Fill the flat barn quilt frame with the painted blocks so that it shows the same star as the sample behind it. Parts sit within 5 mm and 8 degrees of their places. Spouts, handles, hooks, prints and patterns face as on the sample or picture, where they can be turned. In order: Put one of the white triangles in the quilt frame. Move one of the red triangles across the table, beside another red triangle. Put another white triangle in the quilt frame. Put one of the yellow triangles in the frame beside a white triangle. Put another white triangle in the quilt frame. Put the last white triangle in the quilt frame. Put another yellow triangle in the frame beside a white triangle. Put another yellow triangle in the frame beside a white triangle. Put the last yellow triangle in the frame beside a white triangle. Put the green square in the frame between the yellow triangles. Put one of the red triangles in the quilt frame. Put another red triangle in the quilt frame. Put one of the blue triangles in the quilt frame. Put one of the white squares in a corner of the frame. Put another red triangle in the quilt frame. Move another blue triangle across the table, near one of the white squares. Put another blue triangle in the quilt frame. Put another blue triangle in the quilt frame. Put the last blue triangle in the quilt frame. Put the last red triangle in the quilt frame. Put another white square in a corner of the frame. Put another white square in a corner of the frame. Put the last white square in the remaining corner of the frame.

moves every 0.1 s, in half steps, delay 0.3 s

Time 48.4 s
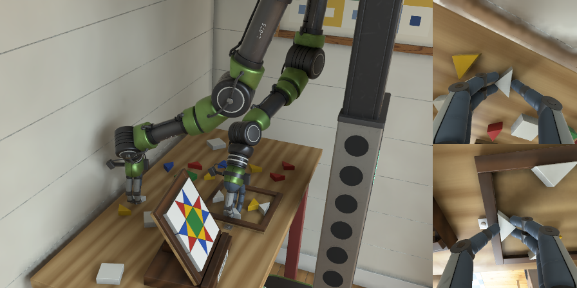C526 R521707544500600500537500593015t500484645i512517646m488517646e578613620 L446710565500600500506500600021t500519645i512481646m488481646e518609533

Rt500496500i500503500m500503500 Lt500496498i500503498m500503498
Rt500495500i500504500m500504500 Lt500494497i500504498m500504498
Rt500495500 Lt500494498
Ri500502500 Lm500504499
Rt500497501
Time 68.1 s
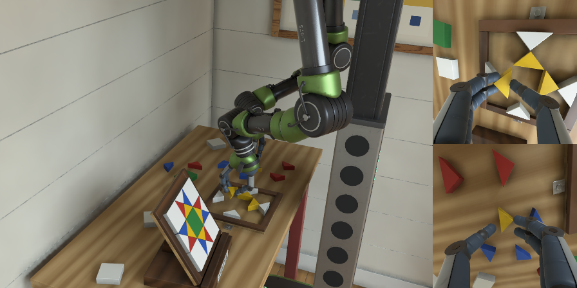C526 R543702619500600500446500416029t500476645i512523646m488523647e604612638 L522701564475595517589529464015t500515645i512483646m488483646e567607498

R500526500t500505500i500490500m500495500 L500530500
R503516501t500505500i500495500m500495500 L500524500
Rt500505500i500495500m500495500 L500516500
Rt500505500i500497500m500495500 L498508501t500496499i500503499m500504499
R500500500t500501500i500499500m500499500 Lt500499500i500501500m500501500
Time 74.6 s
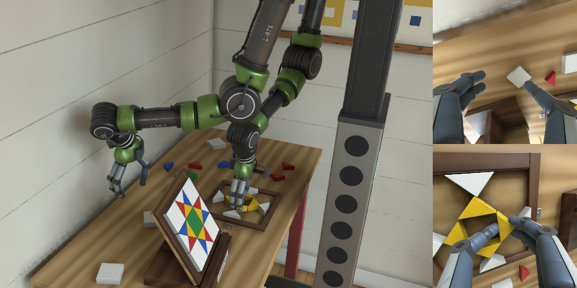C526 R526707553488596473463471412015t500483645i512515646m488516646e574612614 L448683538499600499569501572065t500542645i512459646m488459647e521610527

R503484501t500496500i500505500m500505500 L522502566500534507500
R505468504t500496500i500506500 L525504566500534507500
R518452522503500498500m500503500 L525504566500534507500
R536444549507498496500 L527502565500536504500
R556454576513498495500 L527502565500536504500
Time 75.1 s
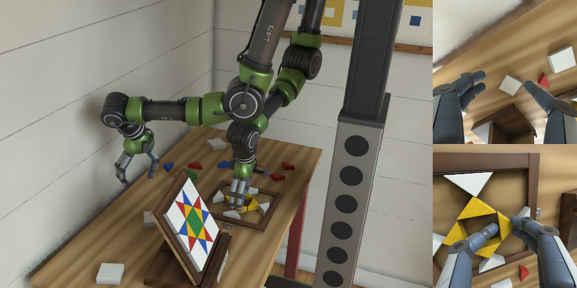C526 R526706553488596473463471412022t500479646i512518647m488520647e574612614 L450684551492600500584507554065t500542645i512459646m488459647e525611530

R571470597515498494500 L529504564500536504500
R580484608517498493500 L530506563500534504500
R585494613518498492500 L532508562499534503500
R585498613518498492500 L532508562499536503500
R585500613518500492500 L534508561498536501500
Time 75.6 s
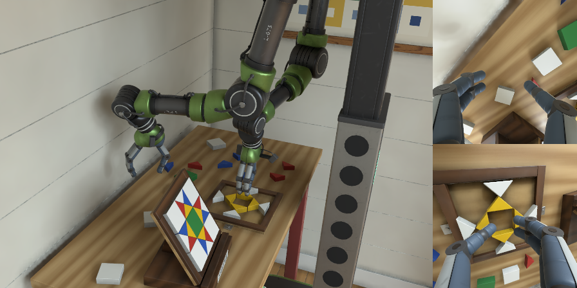C526 R533697564491597478463477410029t500477646i512522647m488522647e583613625 L455685565488599502595511531065t500542645i512459646m488459647e526611533

R583502614518500492500 L534508559498536501500
R581506610518498494500 L536510558500536500500
R574514598517498493500 L535512556500534500500
R561522580513498495500 L537512555499534498500
R541526555510500497500 L539514554497534499500
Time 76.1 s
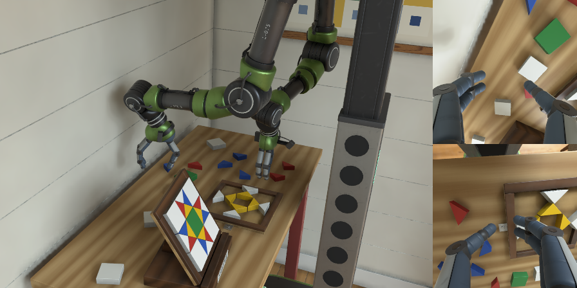C526 R550697588496599491463490408029t500477646i512522647m488522647e595612641 L461687578487599504599513505065t500542645i512459646m488459647e527611537

R526526533506500499500 L541514550496536498500
R514518515503500498500 L542516547496536498500
L543518542495536496500
L544520535493532492500
L546520527491532489500
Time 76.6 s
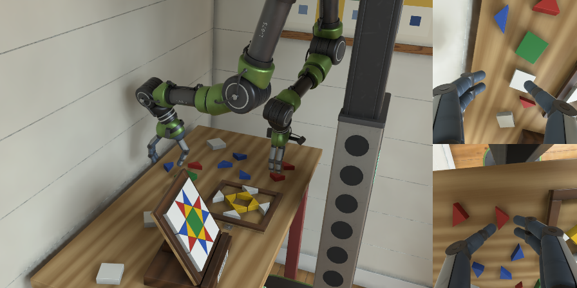C526 R561701604499600499464499407029t500476646i512522647m488522647e602610651 L469689590489599506597512480065t500542645i512459646m488459647e526610541

L548524523490530487500
L548526523491530489500
L539534523493528492500
L530538524495524496500
L518534519
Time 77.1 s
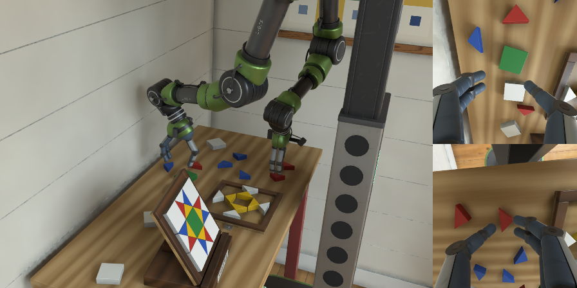C526 R562702605500600500464500407029t500476646i512522647m488522647e602610651 L478694597496600503590505457065t500542645i512459646m488459647e524609547

L512526512499508498500
L506516506
hold
hold
hold
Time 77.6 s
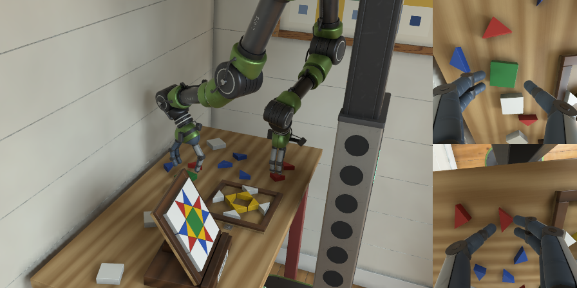C526 R562702605500600500464500407029t500476646i512522647m488522647e602610651 L484701602500600499583500444065t500542645i512459646m488459647e521606555

hold
hold
L501498497
R501500497 L500500496
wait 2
R501500497 L501498497
hold
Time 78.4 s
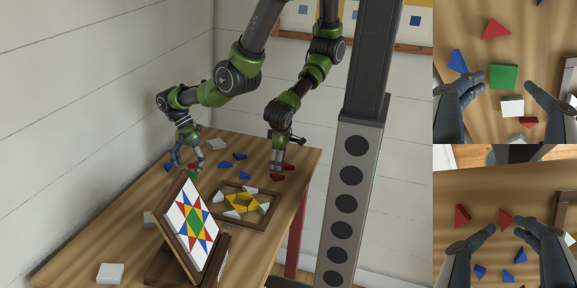C526 R562702605500600500464500407029t500476646i512522647m488522647e602610651 L484702602500600499583500444065t500542645i512459646m488459647e520606555

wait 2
L496508498501502502500
L494516497503502501500
L494524497
L495526499
L497528499
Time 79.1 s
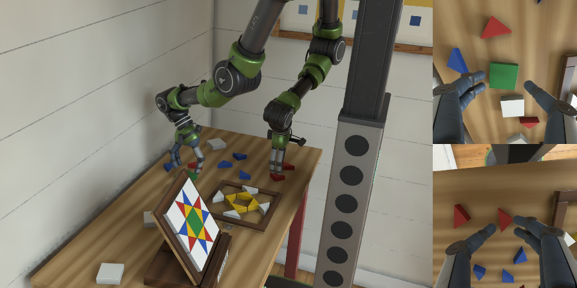C526 R562702604500600500464500407029t500476646i512522647m488522647e602610650 L483703602500600499582500443065t500542645i512459646m488459647e520606555

L500528500t500496500i500504500m500504500
L502522499t500495500i500505500m500505500
L502512499t500495500i500505500m500505500
Lt500495500i500505500m500505500
Lt500499500i500501500m500501500
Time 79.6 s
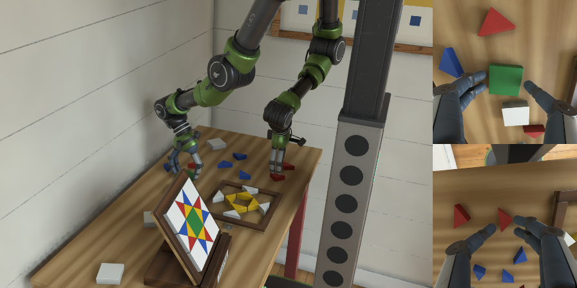C526 R561702604500600500464500407029t500476646i512522647m488522647e602610650 L482709602500600500582500443062t500540645i512461647m488461647e516603559

L502500499t500496500i500503500m500503500
Lt500493499i500505499m500505499
hold
L502498499t500493499i500506499m500506499
L502490499
L502480496
L508462493
L517446485500498500500
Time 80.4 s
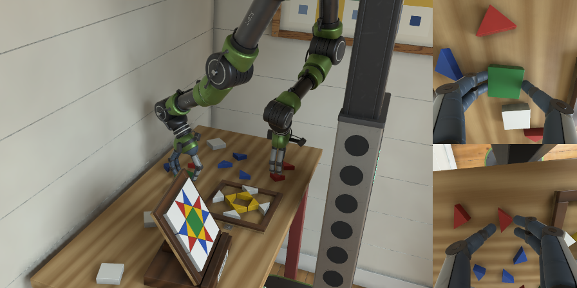C526 R561702604500600500464500407029t500476646i512522647m488522647e602610650 L483710602500600500582500443053t500535645i512465646m488465647e515602560

L528440477503494505500
L543442466507490508500
L563456449511486510500
L582472431510484508500
L598486417507482505500
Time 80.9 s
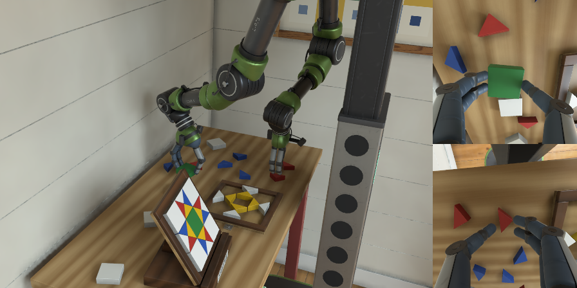C526 R561702604500600500464500407029t500476646i512522647m488522647e602610650 L485701600498600501583502444053t500535645i512465646m488465647e522607553

L603494411504484502500
L606498408501486497500
L605500406497488495500
L604502404492490491500
L600506406489492490500
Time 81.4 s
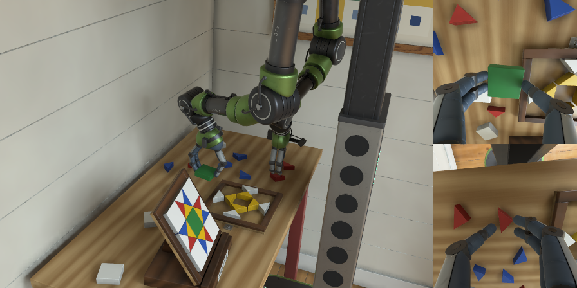C526 R562702604500600500464500407029t500476646i512522647m488522647e602610650 L503696585493600506589509454053t500535645i512465646m488465647e543614530

L589512415490492492500
L577520429494492494500
L554522450
L534522471
L515516486499498498500
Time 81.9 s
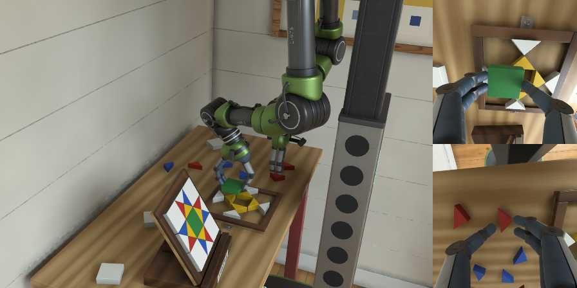C526 R562702604500600500464500407029t500476646i512522647m488522647e602610650 L523698567498600500592502460053t500535645i512465646m488465647e558612512

hold
hold
hold
hold
R501516502 L499502498502500499500
